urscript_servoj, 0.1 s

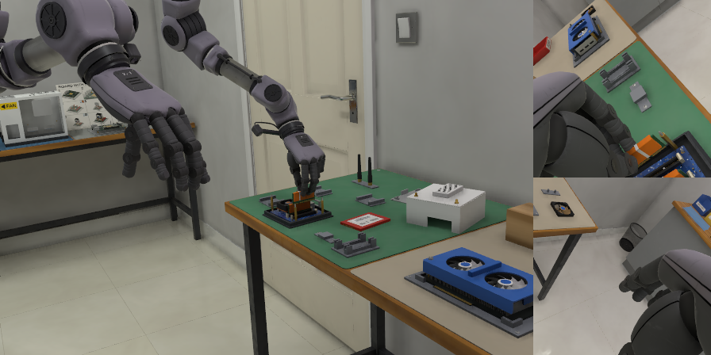R joints -14 8 119 5 -68 4, 400 -300 303, 0 0 -100, 100 0 0, 96, tips 15 -12 123, 26 105 124, 5 106 125, -16 106 122, -40 102 103. L joints -27 19 88 54 -31 -53, 244 341 80, 1 0 -100, -88 47 -1, 0, tips 15 -40 124, 21 -55 125, 5 -54 125, -12 -43 56, -28 -40 51. Torso joints 763. Base. Camera 893 -809 475, -53 81 -26, 84 53 -7
servoj([-0.2465, 0.1363, 2.0792, 0.0939, -1.1834, 0.0709]) # right
rq_move(0) # right
set_thumb([0.015, -0.012, 0.123]) # right
set_index([0.026, 0.105, 0.124]) # right
set_middle([0.005, 0.106, 0.125]) # right
set_ring([-0.016, 0.106, 0.122]) # right
set_little([-0.040, 0.102, 0.103]) # right
servoj([-0.4693, 0.3381, 1.5275, 0.9394, -0.5491, -0.9320]) # left
rq_move(255) # left
set_thumb([0.015, -0.040, 0.124]) # left
set_index([0.021, -0.055, 0.125]) # left
set_middle([0.005, -0.054, 0.125]) # left
set_ring([-0.012, -0.043, 0.056]) # left
set_little([-0.028, -0.040, 0.051]) # left
set_torso([0.763])
set_base([0.000, 0.000, 0.0000])

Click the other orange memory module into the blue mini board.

servoj([-0.2469, 0.1354, 2.0792, 0.0929, -1.1829, 0.0704]) # right
servoj([-0.4388, 0.3298, 1.4556, 0.9904, -0.5341, -1.0006]) # left
set_thumb([0.020, -0.071, 0.107]) # left
set_index([0.020, -0.038, 0.117]) # left
set_middle([0.005, -0.038, 0.115]) # left
set_base([0.000, 0.000, 0.0002])
